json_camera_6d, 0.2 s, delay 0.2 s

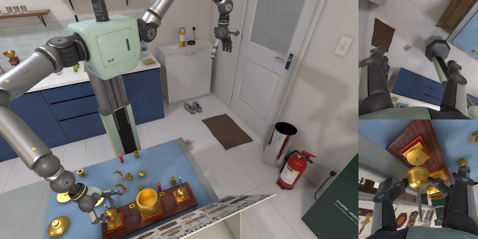R -291 381 767, 49 71 51, 13 -64 76, 37, tips 0 -29 145, 23 88 141, 0 26 146, -23 80 144. L 242 -394 1093, 3 78 63, -68 48 -55, 126, tips 0 76 145, 23 -74 147, 0 -74 147, -23 -74 147. Base. Camera 906, -3 -78 -63
{"right": {"position": [-0.291, 0.381, 0.767], "rotation": [-0.859, 0.306, 0.411, 0.134, -0.639, 0.758], "gripper": 0.037, "thumb": [0.000, -0.029, 0.145], "index": [0.023, 0.088, 0.141], "middle": [0.000, 0.026, 0.146], "ring": [-0.023, 0.080, 0.144]}, "left": {"position": [0.242, -0.394, 1.093], "rotation": [0.729, 0.413, -0.546, -0.684, 0.475, -0.554], "gripper": 0.126, "thumb": [0.000, 0.076, 0.145], "index": [0.023, -0.074, 0.147], "middle": [0.000, -0.074, 0.147], "ring": [-0.023, -0.074, 0.147]}, "base": [0.000, 0.000, 0.000]}

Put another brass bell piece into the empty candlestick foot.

{"right": {"position": [-0.289, 0.420, 0.799], "rotation": [-0.859, 0.305, 0.411, 0.136, -0.638, 0.758], "gripper": 0.022, "thumb": [0.000, -0.013, 0.140], "index": [0.023, 0.089, 0.140], "middle": [0.000, 0.001, 0.137], "ring": [-0.023, 0.080, 0.145]}, "left": {"position": [0.242, -0.394, 1.093], "rotation": [0.729, 0.412, -0.547, -0.684, 0.475, -0.554], "gripper": 0.126, "thumb": [0.000, 0.076, 0.145], "index": [0.023, -0.074, 0.147], "middle": [0.000, -0.074, 0.147], "ring": [-0.023, -0.074, 0.147]}, "base": [0.000, 0.000, 0.000]}
